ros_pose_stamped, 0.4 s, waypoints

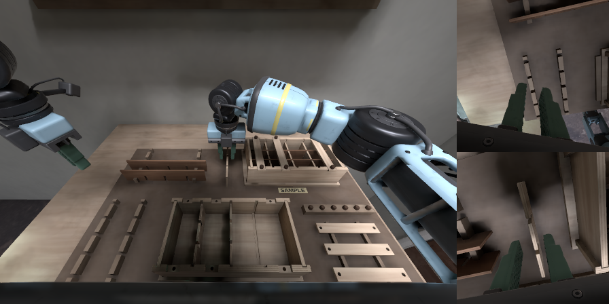R 536 6 988, 0 0 -100, -2 -100 0, 28. L 399 343 1108, 0 0 -100, -42 -91 0, 18. Base. Head 0 45. Camera 168 0 1370, 71 0 -71, 0 -100 0
right_pose: {position: {x: 0.5364, y: 0.0055, z: 0.9876}, orientation: {x: 1.000, y: -0.008, z: 0.000, w: 0.001}}
right_gripper: {position: 0.0281}
left_pose: {position: {x: 0.3987, y: 0.3434, z: 1.1076}, orientation: {x: -0.977, y: 0.214, z: -0.001, w: 0.002}}
left_gripper: {position: 0.0179}
base: {forward: 0.0000, left: 0.0000, turn_left: 0.000}
head: {pan: 0.001, tilt: 0.784}

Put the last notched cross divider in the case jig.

right_pose: {position: {x: 0.5368, y: 0.0045, z: 0.9443}, orientation: {x: 1.000, y: -0.007, z: 0.000, w: 0.002}}
left_pose: {position: {x: 0.3988, y: 0.3432, z: 1.1075}, orientation: {x: -0.977, y: 0.214, z: -0.001, w: 0.002}}
base: {forward: 0.0001, left: 0.0000, turn_left: 0.000}
head: {pan: 0.004, tilt: 0.782}
